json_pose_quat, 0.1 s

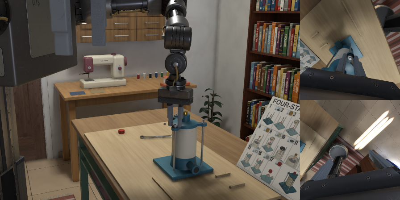R 425 -434 536, 0 0 -100, 0 -100 0, 110. L 469 199 208, 1 0 -100, -99 17 -1, 22. Base. Camera 622 -879 579, -21 94 -26, 98 22 0
{"right": {"position": [0.425, -0.434, 0.536], "rotation": [0.000, -1.000, 0.000, 0.000], "gripper": 0.110}, "left": {"position": [0.469, 0.199, 0.208], "rotation": [0.005, -0.645, 0.764, -0.001], "gripper": 0.022}, "base": [0.000, 0.000, 0.000]}

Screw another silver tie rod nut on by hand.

{"right": {"position": [0.425, -0.435, 0.537], "rotation": [0.000, -1.000, 0.000, -0.001]}, "left": {"position": [0.468, 0.199, 0.208], "rotation": [0.007, -0.818, 0.576, -0.002]}}
